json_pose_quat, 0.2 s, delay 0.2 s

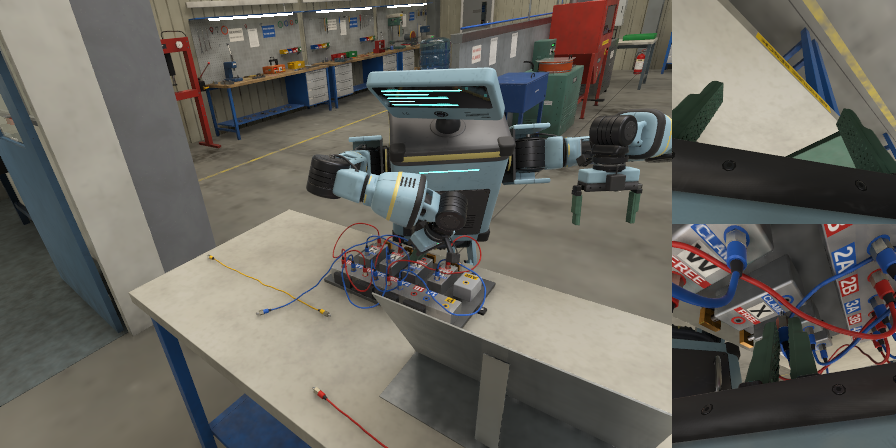R 355 -107 100, -40 -36 -84, 66 -75 1, 11. L 372 336 207, 19 0 -98, 0 100 1, 110. Base. Camera 1287 -168 686, -88 -14 -45, -11 99 -10
{"right": {"position": [0.355, -0.107, 0.100], "rotation": [0.103, 0.900, 0.335, -0.259], "gripper": 0.011}, "left": {"position": [0.372, 0.336, 0.207], "rotation": [0.098, 0.000, 0.995, 0.003], "gripper": 0.110}, "base": [0.000, 0.000, 0.000]}

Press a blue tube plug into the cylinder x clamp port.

{"right": {"position": [0.355, -0.109, 0.086], "gripper": 0.000}}
